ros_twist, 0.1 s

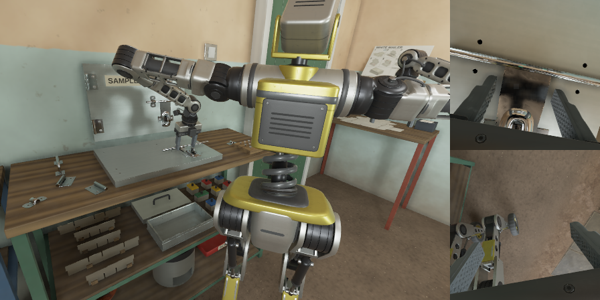R 293 -362 254, 0 0 -100, 0 -100 0, 110. L 262 434 43, 15 21 -97, 81 -58 0, 70. Base. Camera -635 21 415, 90 23 -36, 27 -96 6

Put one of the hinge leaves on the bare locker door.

right_twist: {linear: {x: 0.000, y: 0.000, z: 0.000}, angular: {x: 0.00, y: 0.00, z: 0.00}}
right_gripper: {position: 0.110}
left_twist: {linear: {x: 0.001, y: 0.002, z: 0.127}, angular: {x: -0.25, y: 0.14, z: 0.09}}
left_gripper: {position: 0.070}
cmd_vel: {linear: {x: 0.000, y: 0.000}, angular: {z: 0.00}}
